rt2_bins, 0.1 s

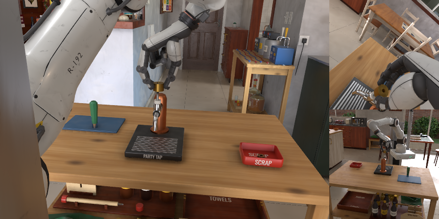R 537 -365 226, 0 0 -100, 37 93 0, 24, tips 22 44 176, 34 90 177, 9 90 177, -15 61 79, -31 59 72. Camera -264 -118 443, 89 -30 -34, -31 -95 3

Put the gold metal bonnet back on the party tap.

0 128 128 126 128 128 128 236 128 128 128 128 128 128 128 128 128 128 128 128 128 128 128
